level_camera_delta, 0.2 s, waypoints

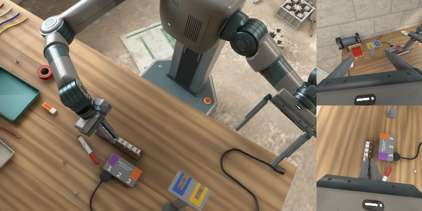R -86 1022 319, 43 86 -26, -52 0 -85, 9. L 348 767 230, -65 48 -59, -68 -4 73, 128. Base. Camera 1079, 7 91 41, 100 -8 0

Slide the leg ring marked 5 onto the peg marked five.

R503503499500500500491 L500500500500500500500 B500500500
